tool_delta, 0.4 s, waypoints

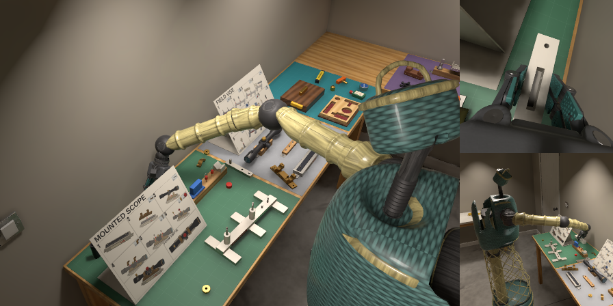R -320 1300 1182, -27 85 -45, -85 1 53, 44. Base. Camera 1347, 1 66 75, 100 -1 0

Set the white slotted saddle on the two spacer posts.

R435472352503495485490 B500500500
